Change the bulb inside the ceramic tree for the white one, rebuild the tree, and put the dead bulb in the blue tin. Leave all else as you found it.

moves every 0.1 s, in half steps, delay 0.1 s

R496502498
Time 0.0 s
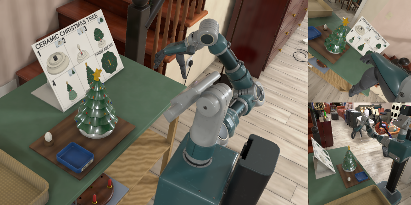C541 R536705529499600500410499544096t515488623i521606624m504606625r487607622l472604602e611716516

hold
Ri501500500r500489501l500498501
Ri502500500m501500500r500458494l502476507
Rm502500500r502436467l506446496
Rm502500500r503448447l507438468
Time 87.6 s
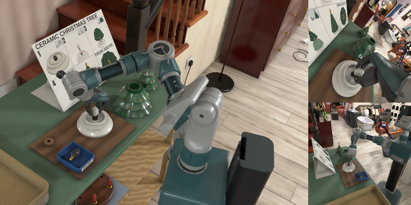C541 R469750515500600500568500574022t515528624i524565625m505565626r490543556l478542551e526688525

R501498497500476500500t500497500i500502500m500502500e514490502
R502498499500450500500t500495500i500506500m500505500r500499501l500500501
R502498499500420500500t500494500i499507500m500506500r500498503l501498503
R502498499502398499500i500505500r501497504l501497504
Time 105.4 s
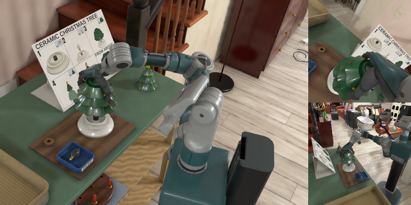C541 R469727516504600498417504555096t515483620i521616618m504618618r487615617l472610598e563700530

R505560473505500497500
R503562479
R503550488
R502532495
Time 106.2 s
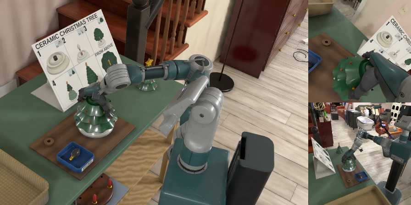C541 R469745511505600501417504555096t515483620i521616618m504618618r487615617l472610598e563703530

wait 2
R501498497
R501502497
R501506497
R503508496
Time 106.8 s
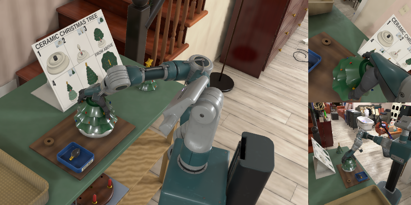C541 R469746511505600501417504555096t515483620i521616618m504618618r487615617l472610598e563703530

R501494497
R501494497
hold
Rt500534504i499486504
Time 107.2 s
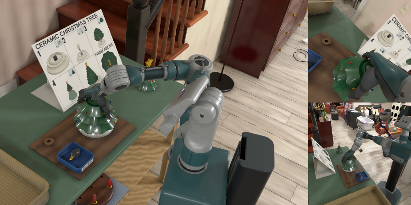C541 R469746511505600500417504555096t514483620i521616618m504618618r487615617l472610598e563703530

hold
hold
R500498496
hold
R501500497
hold
hold
R501496497t498532504m500490502r502488504
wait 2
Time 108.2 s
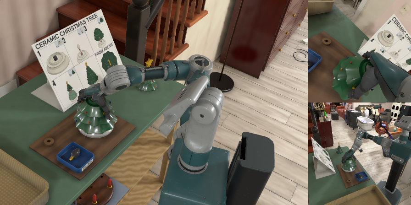C541 R469746511506600500417505555096t515484621i521616617m504618617r487616617l472610598e563703530

hold
R501496497500500500500
hold
hold
hold
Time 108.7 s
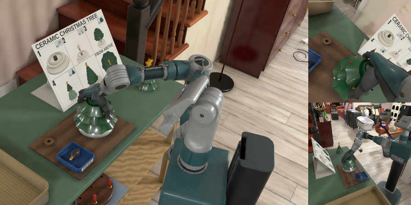C541 R469746511506600500417505555096t515484620i521616617m504618617r487616617l472610598e563703530

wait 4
R501496497500500500500
R501500497t498517504i500492504m500495502r502493503
R501502497503500501500t500502500i500499500m500499500r500499500
Rt500499499i500501499m500501499r500501499l500501499
Rt500499499i500502498m500502498r500502499l500502498
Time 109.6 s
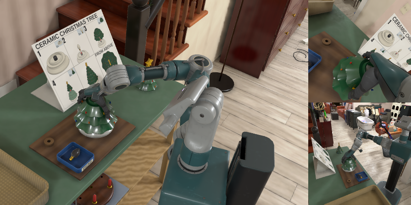C541 R469746511506600500417505555096t515482620i521617617m504619617r487616617l472610598e563703530

R501500497501500502500t500499499i500502498m500502498r500502498l500503498
Rt500499499i500503498m500503498r500503498
R503494496t500492496i500509494m500508494r501507494l500509492
R501482497t500484489i500509493m500509493r501511491l497515485
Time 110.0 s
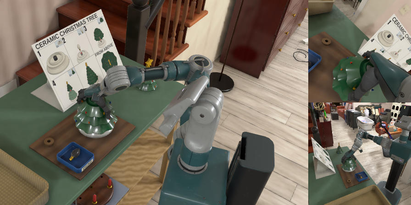C541 R469746511505600501417504555096t515480618i521620614m504622615r486619614l472612597e563703530

R502458499t497486489i500508494
R503430501t500491492r500507494
R512414516t500497496r500503497l499503497
R529418541
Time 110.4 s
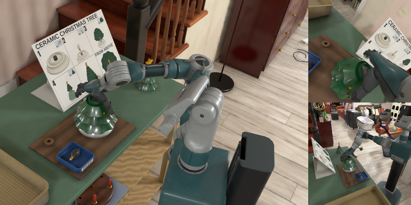C541 R469739512505600501417504555096t514465607i521629608m504630608r487629606l470624584e563702530

R547440568
R558468587
R562488594501500502500
R563496596e560554482
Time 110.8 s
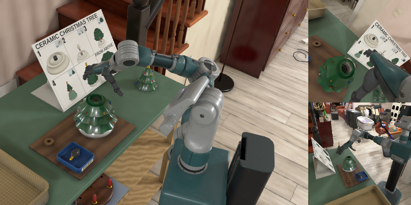C541 R477726524505600501416503555096t515464606i521629607m504630608r487631604l469625583e570706529

R563496596501500502500
R561494597
R561494597500500500500
R560494595501500502500e527526487
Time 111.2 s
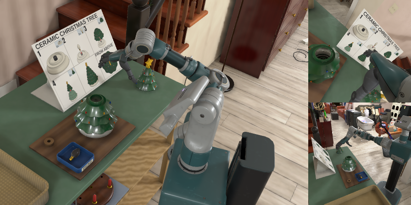C541 R491725546503600501416502555096t515464606i521629607m504630608r487631604l469625583e582716525

R560496595e517524489
R563496596501500502500e512518492
R560494595e506510495
R560496595501500502500
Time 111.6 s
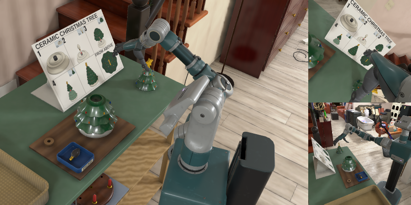C541 R504725566502600500416501554096t515464606i521629607m504630608r487631604l469625583e585720523

R558494592
R556496588501500502500
R547494573
R532496551
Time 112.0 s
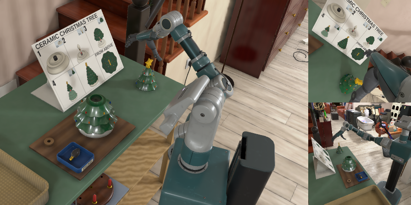C541 R514724583500600500416500554096t515464606i521629607m504630608r487631604l469625583e584719523

R518496527
R507498510
hold
hold
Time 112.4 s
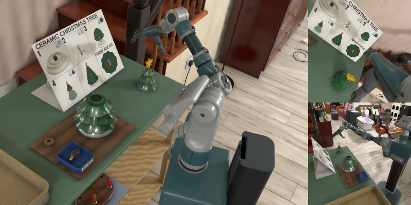C541 R519724591500600500416500554096t515464606i521629607m504630608r487631604l469625583e583717524

hold
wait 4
Rt500500501i500500501
Rt500504505i501495506m501497503r500493504l500499501
Rt502511510i502488511m501490509r500462511l500487513
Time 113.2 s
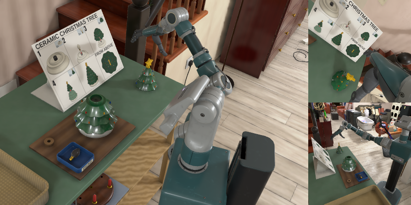C541 R519724591500600501416500554096t515464607i521629609m504630609r487630605l469625583e583717524

Rt502518514i502482514m502487512r501421492l505444521
Rt501519512i502483511m502485512r502421463l509419495
Rt501514507i501487506m501484509r503451453l509431466
Rt498508503r501485468l505468459
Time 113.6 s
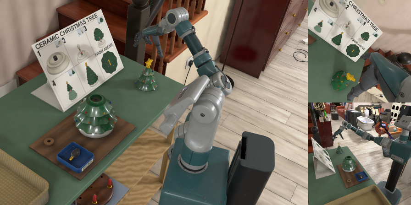C541 R519724591500600501416500554096t517485622i524609623m506613623r489542578l477544585e583717524

Ri500497501r501498488l501495478
Rl501500494
Rl501500498
Rl500500498
Rl500500498
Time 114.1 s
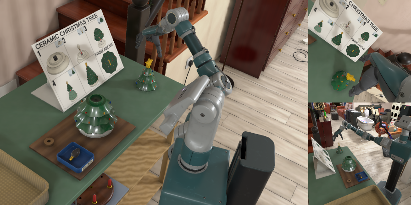C541 R519724591500600501416500554096t515488623i524603625m506606625r490540566l479539562e583717524

Rt500502501i500501500m500499500l500500497
R499504498500504500500t500510501i500495500m500494500
R501510497500510500500t500516501i500490500m500488500
R504524498500520500500t500513501i500489500m500488500e510520493
R506540499498530501500i500489499m500488500
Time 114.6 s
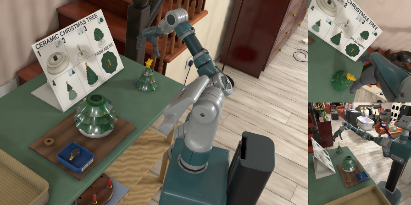C541 R519726591500600500420500560078t515501626i523593626m506596625r490540566l479539559e584718524

R507552501499530503500i500489500m500488500
R504558500500518500500t500501498i500488500m500488500
R501554497t500507499i500487500m500488500
R501544497500502500500t500510500i500488500m500488500
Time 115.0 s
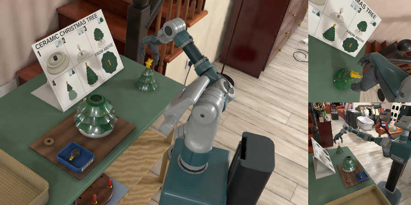C541 R520736591500600500429500570062t515505625i523581625m506583625r490540566l479539559e588722521

R501526497t500510500i500488500m500488500
Rt500511500i500490500m500488500
Rt500510500i500495500m500495500
Rt500511500i500497500m500495500
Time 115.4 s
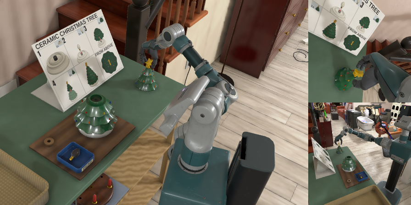C541 R520741591500600500429500571033t515519625i523566625m506567625r490540566l479539559e590723520

R501500497t500501500m500499500
Rt501509498i500493499m500492498r500500498l500500499
Rt500504500i500499500m500498500r500500499l501500500
R499498498t500505500i500495500m500496500l500500501
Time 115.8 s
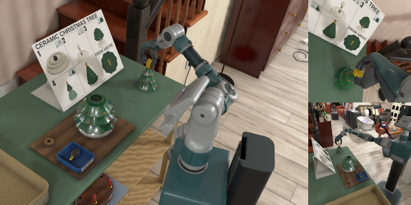C541 R520741591500600500429500571022t515526624i524562625m506563624r490540565l479539559e590724520

Rt500503501i500497501m500497501r500500501l500500501
Rt500505500i500495500m500496500
Rt500505500i500494500m500495500
Rt500506500i500494500m500495500
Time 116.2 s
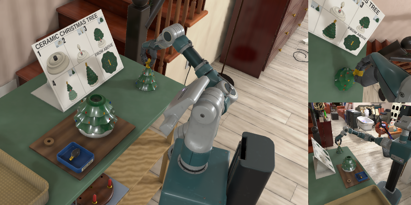C541 R520741591500600500429500571011t515532625i524557626m506559625r490540566l478539560e590723520

Rt500501500i500494500m500495500
Ri500495500m500495500
Rt500503499i500497499m500499500
Rt501519494i498491496m500494496r500500498l501500498
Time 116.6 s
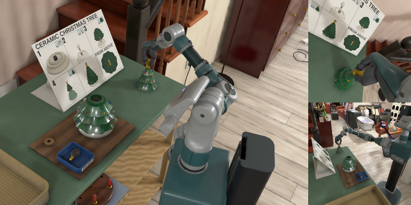C541 R519741591500600500429500571008t515531625i524554627m506554626r490540566l478539560e589723520

Rt503532487i496485493m499489493r500500497l501500497
Rt505539481i495483491m499485491
Rm499487492r500500497l501500497
R501490497t506539481i494483491m500485492r500500497
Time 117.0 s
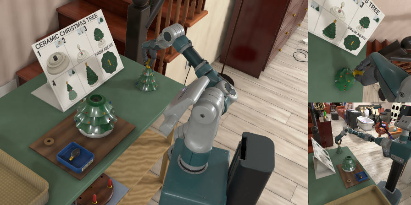C541 R520741591500600500430500571004t514533624i525551626m505553624r490540563l479539557e590723520

R499476498l501500498
R498446496i493482491r500500497l500500498e481488511
R498414496e469474519
R498388496m501484491r500501497l500500498e462462523
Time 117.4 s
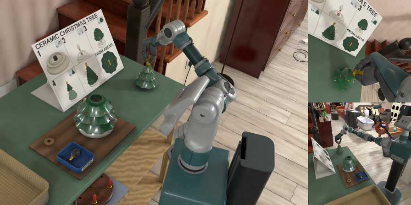C541 R520732591500600500430500571004t514534624i525552626m503554625r490540560l479539554e587721522

R497380495e456456524
R492380484
R482384469500498500500i493481491r499501498l500501499
R466406445500496500500
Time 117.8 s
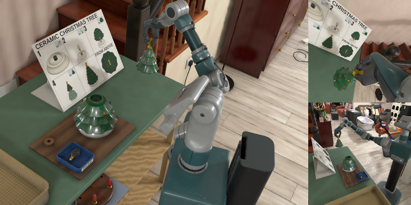C541 R519712590499600500429500571004t515534624i525552626m508554625r491541558l479539553e580715526

R451434422502494499500
R440464405499492498500t506537482r500501499l500501499
R436482397499492498500
R436492397500492500500
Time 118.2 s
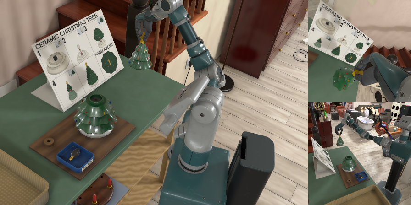C541 R507700572500600500426500567004t515534624i527551626m508554625r490542556l478541551e575708528

R436496396500492500500
R436496396498492501500t507538481i492481490r500501500l500501500
R434494397498492501500
R434494397498492501500
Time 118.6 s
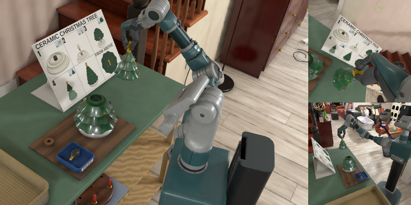C541 R495699554500600500423500563004t515534624i525552626m508554625r490543556l478541551e574707528

R433494395498490501500
R436494396498490501500
R436494397500492500500
R437494399500492500500e456460501
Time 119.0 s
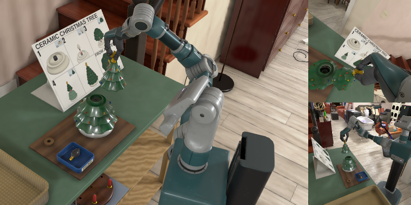C541 R482698533500600500419500559004t516535624i524553626m508554625r490543556l478542551e567701529

R442494404500492500500
R453492423499494503500
R468496444498496501500
R483496470
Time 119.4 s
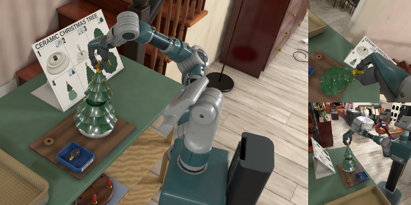C541 R470698515500600500416500555004t516535624i524553626m508554625r490543556l478542551e555692529

R496496487
hold
hold
hold
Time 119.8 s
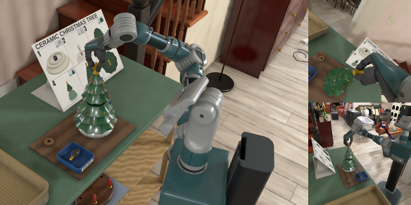C541 R469698514500600500416500554004t516535624i524553626m508554625r490543556l478542551e554691529

R501498497
hold
hold
hold
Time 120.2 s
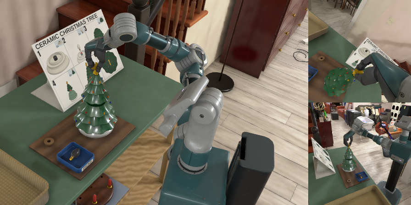C541 R469698514500600499416500554004t516535624i524553626m508554625r490543556l478542551e554691529

hold
hold
R503496496
Rm497483490
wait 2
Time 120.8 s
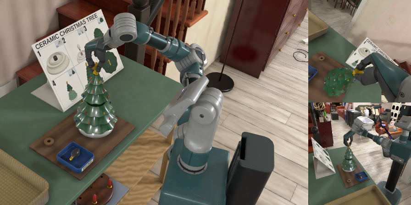C541 R469698514500600499416500554004t516535624i524553626m506553625r490543556l478542551e554691529

R502504499504500498500
R502512499506500499500
R500518500506500499500
R499520498506500499500
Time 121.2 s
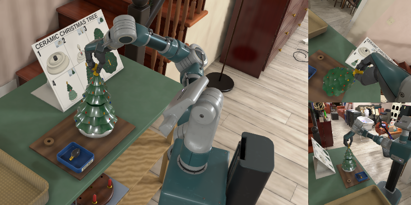C541 R469700515500600502416499554004t516535624i524553626m505553625r490543556l478542551e555692529

R501518497
R503514496
R503512496
R501510497
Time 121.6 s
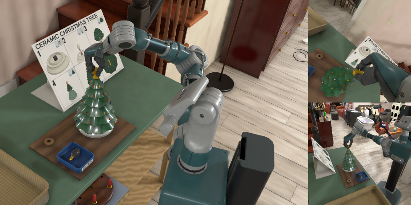C541 R469704515501600504416499554004t516535624i524553626m505553625r490543556l478542551e556693530

hold
R501500497
hold
Rt506537482m500485491
hold
R501502497t503520493i497489496m500492496
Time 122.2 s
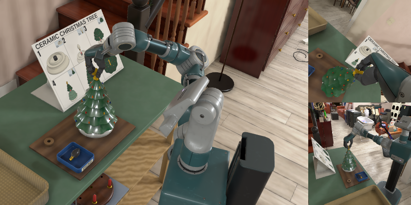C541 R469704515501600504416499554004t516535624i524553626m505553625r490543556l478542551e556694530

Rt501500500i501500500m501499500
Rt500499500i500501500m501501500
Rt500499500i500501500m501502500
R501496497t500499500i499502500m501502500
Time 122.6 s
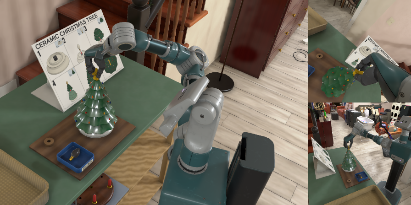C541 R469704515501600504416499554008t515532625i524555626m505554625r490543556l478542551e556694530

R503484496t500498500i500503500m500503500
R502460495500498500500t500493499i500511499m500508500r500499502l501498502
R502434490t500489499i500515499m500514500r500498506l500499503
R506432466498494501500t500486499i500517499m501517500r500499505l501498506
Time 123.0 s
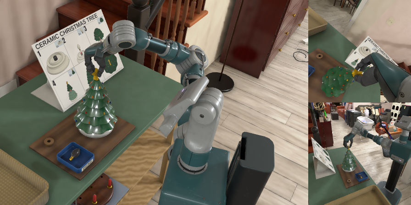C541 R469700514501600504416499554018t515528624i524561626m505560625r490542557l478541552e553691529

R510452430496486502500t500484500i500517500m501518500r500499503
R515476408496480500500t500483500i500517500m501518500r500500502l500500503e491478495
R515490408496480500500t500482500i500518500m500518500r500500502l500500502e496480495
R512496425496484500500t500485500i500515500m500516500r500500502l500500502
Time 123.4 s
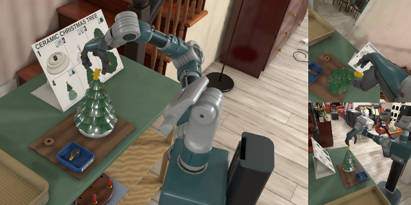C541 R471691501500600502411500545059t515509624i524583626m506583625r490541562l478540557e550685528

R508500449496488502500t500492500r500500502
R506500471t500497500r500500502
R502500486
R501498493r500499501
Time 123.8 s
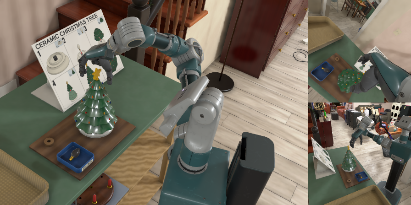C541 R472691492499600500408499539083t515498624i524595626m506595625r490541564l478539559e550684528

Rr500499501
hold
hold
hold
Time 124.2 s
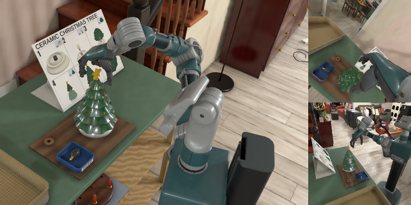C541 R472691492499600500408500539083t515498624i524595626m506596625r490540566l478539559e549684528

hold
hold
hold
hold
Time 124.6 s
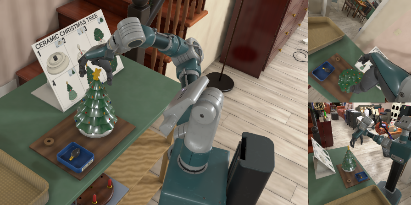C541 R472691492499600500408500539083t515498624i524595626m506596625r490540566l478539559e549684528

done
